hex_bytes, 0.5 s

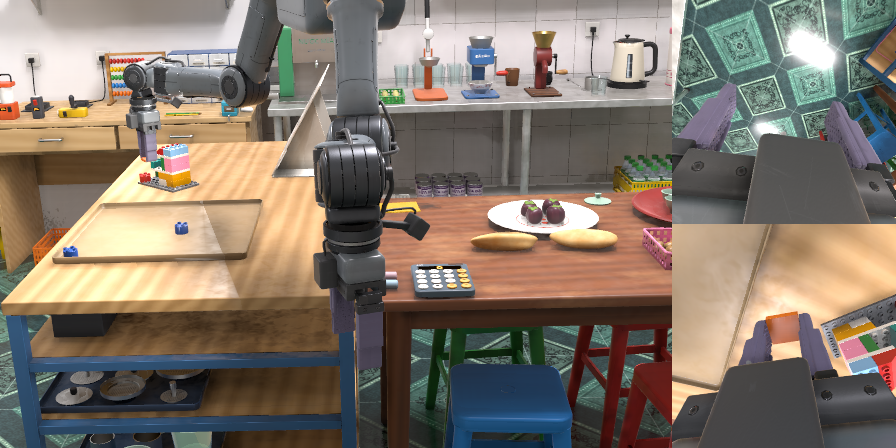R -510 545 2270, 0 100 0, -55 0 84, 31. L 9 477 987, 0 100 0, -29 0 96, 94. Base. Camera 1527, -1 31 95, 100 3 0

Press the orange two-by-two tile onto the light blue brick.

37CB726E67F281A539FFF800800800800800800000800800800
